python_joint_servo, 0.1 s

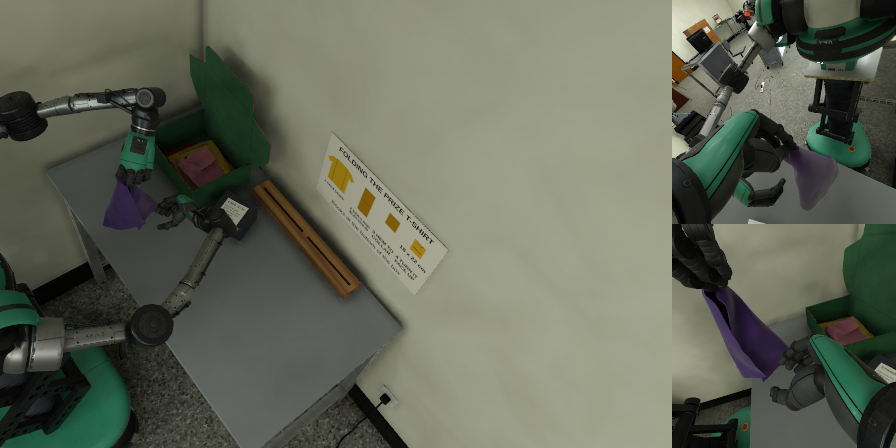R joints 72 26 -68 61 124 -78 -20, 498 -19 216, -65 36 -66, 49 87 0, 36, tips 15 22 125, 21 73 125, 4 73 125, -13 73 122, -27 75 109. L joints 95 16 -69 60 122 -115 -67, 450 49 368, -18 16 -97, 64 76 1, 0, tips 14 -52 120, 27 -51 125, 3 -57 125, -12 -49 122, -27 -50 109. Torso joints 312. Base. Camera 131 -797 1534, 48 30 -82, 74 -65 19
right.servo_j([1.253, 0.462, -1.185, 1.056, 2.171, -1.363, -0.344])
right.gripper.move(0.036)
right.move_thumb(0.015, 0.022, 0.125)
right.move_index(0.021, 0.073, 0.125)
right.move_middle(0.004, 0.073, 0.125)
right.move_ring(-0.013, 0.073, 0.122)
right.move_little(-0.027, 0.075, 0.109)
left.servo_j([1.655, 0.288, -1.203, 1.056, 2.129, -1.999, -1.162])
left.gripper.move(0.000)
left.move_thumb(0.014, -0.052, 0.120)
left.move_index(0.027, -0.051, 0.125)
left.move_middle(0.003, -0.057, 0.125)
left.move_ring(-0.012, -0.049, 0.122)
left.move_little(-0.027, -0.050, 0.109)
torso.move(0.312)
base.move(0.000, 0.000, 0.000)

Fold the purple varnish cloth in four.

right.servo_j([1.251, 0.466, -1.184, 1.063, 2.170, -1.360, -0.342])
right.move_index(0.021, 0.072, 0.125)
right.move_middle(0.004, 0.072, 0.125)
right.move_ring(-0.013, 0.072, 0.122)
right.move_little(-0.027, 0.074, 0.109)
left.move_thumb(0.019, -0.071, 0.109)
left.move_index(0.020, -0.037, 0.118)
left.move_middle(0.004, -0.047, 0.121)
left.move_ring(-0.012, -0.048, 0.122)
